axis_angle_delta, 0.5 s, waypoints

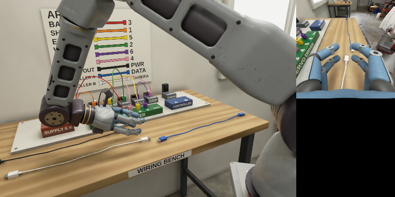R 677 -226 77, -72 -58 -39, -63 78 1, 30, tips 18 -23 146, 18 23 147, -18 23 147, -18 -23 147. Camera 481 345 376, 24 -91 -34, -97 -24 -4

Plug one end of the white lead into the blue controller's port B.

position: -0.8 -0.5 -1.0; rotation: -0.04 -0.09 -0.99 4.0; gripper: 1.8; thumb: 0.0 0.4 -0.2; index: 0.0 -0.6 -0.2; middle: 0.0 -0.6 -0.2; ring: 0.0 0.6 -0.2
